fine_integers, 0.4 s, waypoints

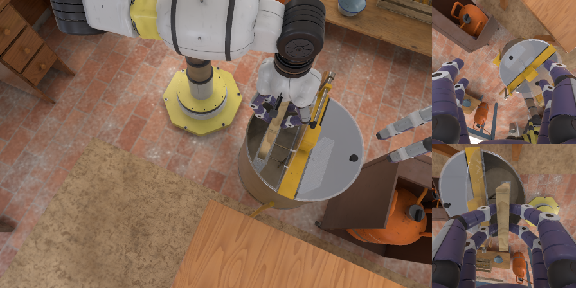R 644 211 1088, 5 10 -99, -52 -85 -11, 23, tips 29 -25 233, 29 23 232, -29 23 232, -29 -25 233. L 812 524 1233, 0 0 -100, 11 -99 0, 202, tips 29 117 235, 29 -117 235, -29 -117 235, -29 117 235. Camera 958 -29 1825, -31 4 -95, 14 99 0
64424,21130,108768,-29168,8225,-365,2285,2949,-2520,23321,2948,2325,23201,-2948,2312,23211,-2948,-2549,23342,81205,52433,123293,31366,1693,-1,20170,2948,11680,23456,2948,-11668,23459,-2948,-11672,23457,-2948,11680,23453

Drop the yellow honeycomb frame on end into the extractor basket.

64863,21984,95736,-28733,8152,-312,798,2946,358,21935,2948,-1399,21483,-2948,-1405,21391,-2948,1180,21546,81192,52439,123307,31369,1696,2,20170,2948,11680,23456,2948,-11668,23459,-2948,-11672,23457,-2948,11680,23453
